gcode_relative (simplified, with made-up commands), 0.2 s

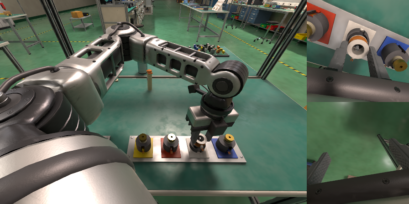R 250 -420 282, 0 1 -100, 20 98 1, 110. L 349 128 64, 0 0 -100, 84 -54 0, 37. Base. Head 49 41. Camera 96 63 403, 50 56 -66, 75 -66 0

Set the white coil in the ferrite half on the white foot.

T2 G91 G1 X-0.1 Y-0.1 Z-4.8 A0.0 B0.0 C0.0 S34.5
